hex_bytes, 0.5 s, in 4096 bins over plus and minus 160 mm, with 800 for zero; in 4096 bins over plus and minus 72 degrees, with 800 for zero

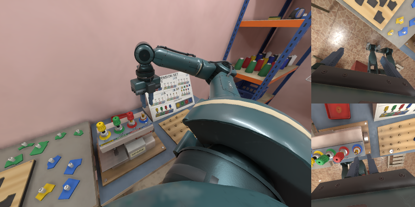R -37 282 373, 1 100 0, 83 0 56, 24. L -436 228 -158, 0 100 0, 63 0 78, 110. Base. Head -51 37. Camera 1339, 0 60 80, 100 0 0

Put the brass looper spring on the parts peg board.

82A6F59697FC7FD844C6F800800800800800800000800800800800800
